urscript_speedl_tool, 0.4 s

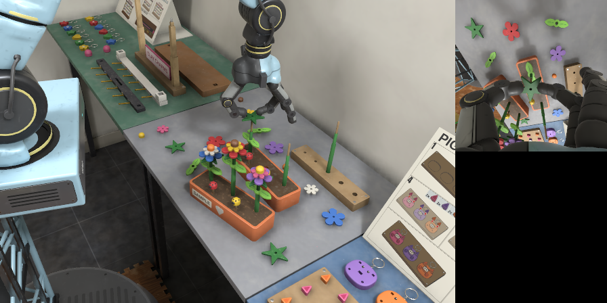R 73 630 936, -3 100 3, 97 2 22, 24, tips 0 -26 158, 30 101 173, 0 22 160, -30 100 173. Camera 794, 1 63 78, 100 -2 0

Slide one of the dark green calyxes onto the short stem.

speedl(in_tool([-0.001, 0.001, 0.020, 0.00, 0.00, 0.00]), a=5)
rq_move(240)
set_thumb([0.000, 0.000, 0.000])
set_index([0.000, 0.000, 0.000])
set_middle([0.000, 0.000, 0.000])
set_ring([0.000, 0.000, 0.000])
